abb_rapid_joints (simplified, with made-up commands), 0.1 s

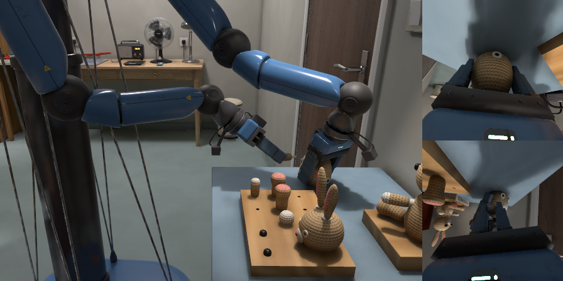R joints -55 12 80 -31 -47 21, 485 210 855, 71 35 -62, -60 76 -26, 19. L joints 2 38 42 -9 -98 154, 567 268 807, -32 14 -94, -40 -92 0, 79. Torso joints 706. Base. Camera 794 -542 1188, -53 78 -34, 83 56 0
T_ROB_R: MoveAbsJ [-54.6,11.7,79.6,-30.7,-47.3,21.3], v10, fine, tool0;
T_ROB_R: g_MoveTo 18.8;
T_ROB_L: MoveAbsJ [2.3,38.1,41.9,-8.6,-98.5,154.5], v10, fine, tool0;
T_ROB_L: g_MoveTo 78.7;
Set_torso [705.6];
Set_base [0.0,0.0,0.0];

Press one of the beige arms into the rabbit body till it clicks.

T_ROB_R: MoveAbsJ [-54.0,13.3,75.4,-31.4,-45.0,22.5], v200, fine, tool0;
T_ROB_R: g_MoveTo 0.3;
T_ROB_L: MoveAbsJ [2.2,38.4,40.7,-8.8,-97.4,154.6], v50, fine, tool0;
T_ROB_L: g_MoveTo 69.2;
Set_base [-0.1,0.0,0.0];
